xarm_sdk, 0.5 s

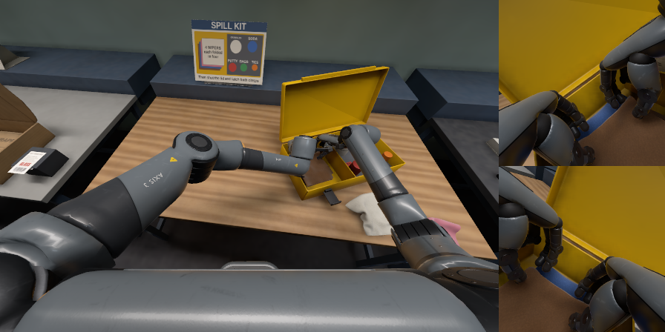R 619 -316 49, -10 19 -98, 93 37 -2, 24, tips 17 27 124, 25 67 125, 6 67 124, -13 40 66. L 591 -224 58, 1 -20 -98, -100 -8 1, 23, tips 17 -27 124, 25 -67 125, 6 -67 124, -13 -40 67. Base. Head 0 55. Camera 122 0 656, 57 0 -82, 0 -100 0
right.set_servo_cartesian([618.5, -315.5, 48.6, -178.9, -12.5, 111.6])
right.set_gripper_position(211)
right.move_thumb(16.7, 26.5, 123.6)
right.move_index(25.3, 67.0, 124.8)
right.move_middle(5.6, 66.8, 124.4)
right.move_ring(-13.1, 40.0, 66.4)
left.set_servo_cartesian([591.2, -223.8, 58.1, 179.6, -11.6, -85.3])
left.set_gripper_position(206)
left.move_thumb(16.7, -26.9, 123.7)
left.move_index(25.3, -66.8, 124.7)
left.move_middle(5.6, -66.5, 124.2)
left.move_ring(-13.1, -40.3, 66.5)
base.move(0.0, 0.0, 0.0)
head.move(0.1, 55.1)

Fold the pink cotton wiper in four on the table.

right.set_servo_cartesian([613.9, -316.8, 68.0, -178.9, -12.5, 111.6])
right.set_gripper_position(215)
right.move_thumb(16.9, 26.9, 123.1)
right.move_index(25.7, 66.8, 123.9)
right.move_middle(5.6, 66.9, 125.1)
right.move_ring(-13.5, 40.0, 66.6)
left.set_servo_cartesian([581.5, -227.3, 96.5, 179.5, -11.6, -85.3])
left.move_thumb(16.7, -27.1, 123.7)
left.move_index(25.6, -66.9, 124.2)
left.move_middle(5.6, -66.7, 124.1)
left.move_ring(-13.3, -40.2, 65.9)
